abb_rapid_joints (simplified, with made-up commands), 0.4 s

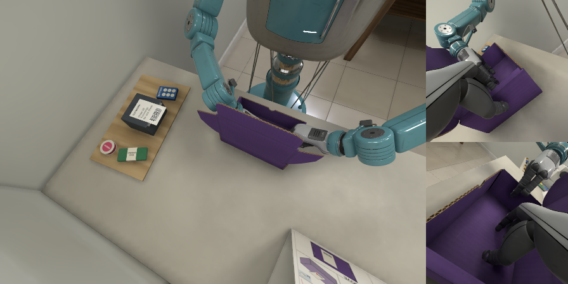R joints 49 11 -52 74 67 -71 -47, 468 9 17, -6 0 -100, 2 100 0, 30, tips 15 17 124, 15 81 125, 6 44 73. L joints 55 46 -64 89 106 -58 -69, 456 150 54, 0 -18 -98, 2 98 -18, 7, tips 15 -30 124, 17 -54 123, 6 -51 72. Torso joints 301. Base. Camera 753 84 657, -28 -26 -93, -48 87 -10
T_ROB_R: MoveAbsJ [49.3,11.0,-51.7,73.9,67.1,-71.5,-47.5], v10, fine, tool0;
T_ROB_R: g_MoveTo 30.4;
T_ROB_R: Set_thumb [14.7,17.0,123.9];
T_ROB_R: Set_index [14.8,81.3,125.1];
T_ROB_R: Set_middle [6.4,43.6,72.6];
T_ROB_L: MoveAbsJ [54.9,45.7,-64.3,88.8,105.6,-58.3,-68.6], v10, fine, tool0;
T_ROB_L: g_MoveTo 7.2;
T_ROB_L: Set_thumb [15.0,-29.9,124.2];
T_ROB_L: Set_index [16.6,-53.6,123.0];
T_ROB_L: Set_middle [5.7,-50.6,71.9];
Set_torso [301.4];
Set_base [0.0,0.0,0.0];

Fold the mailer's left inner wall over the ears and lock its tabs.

T_ROB_R: MoveAbsJ [49.2,10.6,-52.2,72.1,66.5,-71.3,-48.1], v30, fine, tool0;
T_ROB_R: g_MoveTo 32.5;
T_ROB_R: Set_thumb [14.9,13.7,124.8];
T_ROB_R: Set_index [14.7,79.7,125.4];
T_ROB_R: Set_middle [6.4,43.6,72.8];
T_ROB_L: MoveAbsJ [54.2,44.7,-64.4,86.2,105.1,-58.0,-70.1], v30, fine, tool0;
T_ROB_L: g_MoveTo 0.0;
T_ROB_L: Set_thumb [18.1,-55.1,114.1];
T_ROB_L: Set_index [18.7,-41.6,117.0];
T_ROB_L: Set_middle [5.8,-48.4,68.0];
